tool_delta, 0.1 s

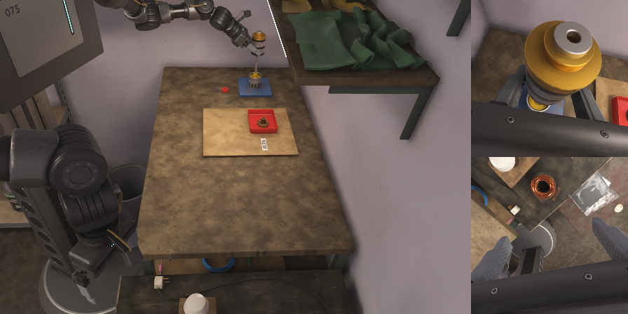R -207 645 366, 0 100 0, -42 0 -91, 110. L 125 730 1478, 78 63 5, 6 0 -100, 58. Base. Camera 929, 3 68 73, 100 -4 0

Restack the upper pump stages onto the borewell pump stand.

R500501500500500500500 L493501503500500500490 B500500500
